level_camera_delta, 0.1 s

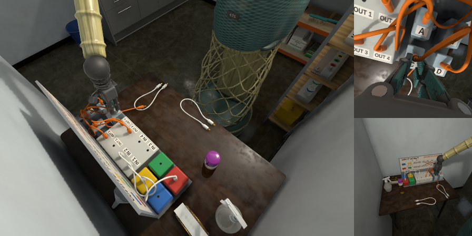R -325 680 464, -9 99 -7, -70 -1 71, 15. Base. Camera 801, -3 86 51, 100 4 0

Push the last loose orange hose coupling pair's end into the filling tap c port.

R500509502497500504493 B500500500
